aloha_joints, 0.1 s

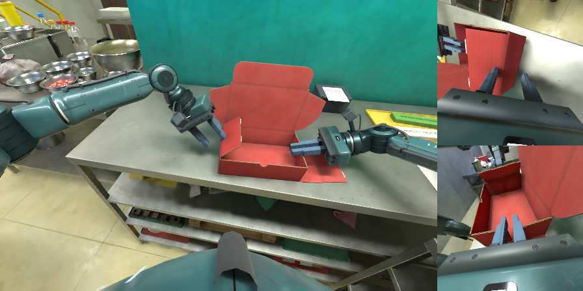R joints 72 57 -93 78 -15 62 -104, 504 -196 58, 5 95 -29, 100 -5 1, 12. L joints 81 34 -81 88 105 -68 45, 507 45 84, -2 -56 -83, 6 82 -56, 49. Torso joints 324. Base. Head 4 44. Camera 110 6 436, 72 4 -69, 6 -100 0
[1.413, 0.597, -1.413, 1.528, 1.836, -1.181, 0.787, 0.44, 1.254, 1.003, -1.618, 1.356, -0.267, 1.076, -1.819, 0.11, 0.324, 0.000, 0.000, 0.000, 0.063, 0.763]

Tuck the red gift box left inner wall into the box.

[1.416, 0.542, -1.434, 1.507, 1.804, -1.175, 0.825, 0.45, 1.248, 0.996, -1.622, 1.349, -0.270, 1.076, -1.822, 0.13, 0.323, 0.000, 0.000, 0.000, 0.063, 0.763]
